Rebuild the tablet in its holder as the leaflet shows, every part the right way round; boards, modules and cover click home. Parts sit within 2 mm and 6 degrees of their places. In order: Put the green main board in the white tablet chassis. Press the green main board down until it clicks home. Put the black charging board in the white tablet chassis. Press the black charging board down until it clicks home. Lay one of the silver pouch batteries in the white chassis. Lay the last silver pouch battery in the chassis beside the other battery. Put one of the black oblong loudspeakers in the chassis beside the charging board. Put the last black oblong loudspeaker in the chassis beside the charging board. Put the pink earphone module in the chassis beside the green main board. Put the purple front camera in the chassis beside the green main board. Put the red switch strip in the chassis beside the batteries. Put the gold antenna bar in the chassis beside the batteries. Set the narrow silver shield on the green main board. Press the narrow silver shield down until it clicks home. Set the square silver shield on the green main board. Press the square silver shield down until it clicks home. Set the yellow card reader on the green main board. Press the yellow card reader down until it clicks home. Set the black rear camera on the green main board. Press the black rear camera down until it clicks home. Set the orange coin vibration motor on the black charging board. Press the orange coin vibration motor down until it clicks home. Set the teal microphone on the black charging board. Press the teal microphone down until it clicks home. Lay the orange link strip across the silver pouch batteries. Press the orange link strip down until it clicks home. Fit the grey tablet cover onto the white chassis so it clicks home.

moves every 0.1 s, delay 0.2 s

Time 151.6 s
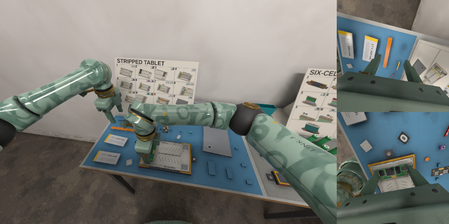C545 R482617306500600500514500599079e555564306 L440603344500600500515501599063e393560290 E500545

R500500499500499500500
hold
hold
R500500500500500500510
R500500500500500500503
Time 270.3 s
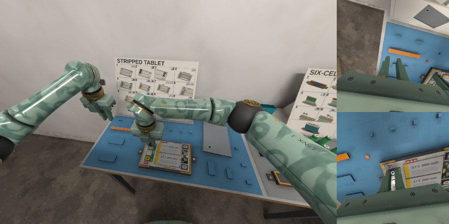C545 R482616314500600500599500486021e554562306 L432602339500600500599500485018e390568284 E500545

R497497499
R492497500
R491499501
R494500500
R498501500
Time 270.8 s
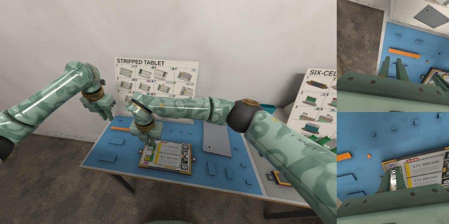C545 R479615315500600500599500486015e551561306 L432602339500600500599500485018e390568284 E500545

R500502500
R500504500
R500507499
R500508499
R500509499
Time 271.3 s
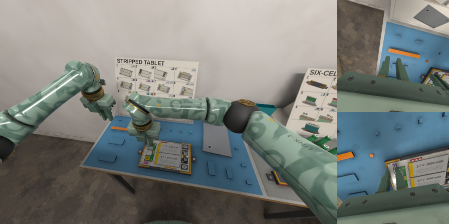C545 R478616315500600500599500485015e551562306 L432602339500600500599500485018e390568284 E500545

R501505499
R501498499
R500495499
hold
hold
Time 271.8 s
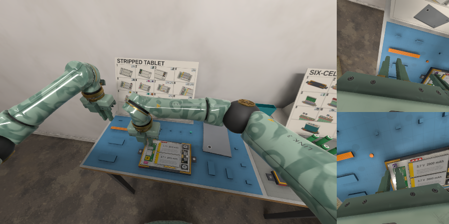C545 R479616315501600500599499486015e551561306 L432602339500600500599500486018e390568284 E500545

R500499500
hold
R501496500500500500503
R501491499
R505483500 L503499499
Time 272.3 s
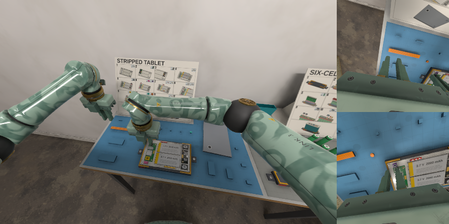C545 R478615315500600500599500486015e551561306 L432602339500600500599500485018e390568284 E500545

R513475501 L509498498
R526473502 L518497497
R540475503 L528495495
R548480504 L537494494
R553487504e549494497 L543493493
